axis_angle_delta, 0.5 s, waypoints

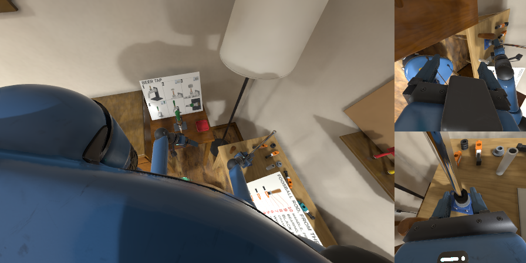R 508 -178 80, 66 -42 -62, -54 -84 0, 46. L 380 208 197, 33 -53 -78, 10 -80 59, 94. Base. Camera 91 27 980, 44 20 -87, 41 -91 0

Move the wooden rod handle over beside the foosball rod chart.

right position: -3.4 4.1 4.6; rotation: 0.57 0.72 -0.39 4.6; gripper: 5.5
left position: 0.0 0.0 0.0
base: 0.0 0.0 0.0
